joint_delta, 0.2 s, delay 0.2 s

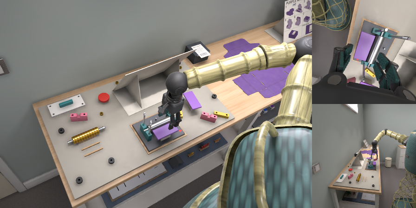R joints 128 64 45 133 -84 -72 -21, 536 -291 177, 0 0 -100, 99 -14 0, 69. Torso joints 726. Base. Camera 130 248 1097, 43 -46 -78, -65 -76 10

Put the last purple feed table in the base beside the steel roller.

R533547502473523450316501 B500500500
